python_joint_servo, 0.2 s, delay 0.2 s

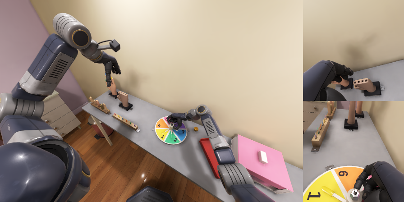R joints 8 45 -33 53 67 -79 -31, 529 13 46, -41 28 -87, 56 83 0, 15, tips 18 26 106, 17 67 108, 7 45 65, -10 42 58, -22 41 52. L joints 65 94 -50 97 75 -100 35, 485 337 395, 0 0 -100, -99 -16 0, 96, tips 15 12 123, 21 -106 124, 4 -106 125, -13 -107 122, -28 -104 102. Torso joints 588. Base. Camera 113 26 654, 70 22 -68, 30 -95 0
right.servo_j([0.138, 0.789, -0.584, 0.929, 1.173, -1.371, -0.542])
right.gripper.move(0.015)
right.move_thumb(0.018, 0.026, 0.106)
right.move_index(0.017, 0.067, 0.108)
right.move_middle(0.007, 0.045, 0.065)
right.move_ring(-0.010, 0.042, 0.058)
right.move_little(-0.022, 0.041, 0.052)
left.servo_j([1.142, 1.642, -0.866, 1.691, 1.304, -1.752, 0.608])
left.gripper.move(0.096)
left.move_thumb(0.015, 0.012, 0.123)
left.move_index(0.021, -0.106, 0.124)
left.move_middle(0.004, -0.106, 0.125)
left.move_ring(-0.013, -0.107, 0.122)
left.move_little(-0.028, -0.104, 0.102)
torso.move(0.588)
base.move(0.000, 0.000, 0.000)

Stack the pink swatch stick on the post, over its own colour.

right.gripper.move(0.019)
right.move_thumb(0.017, 0.023, 0.106)
right.move_index(0.017, 0.070, 0.108)
right.move_middle(0.007, 0.044, 0.067)
right.move_ring(-0.010, 0.042, 0.059)
right.move_little(-0.021, 0.040, 0.053)
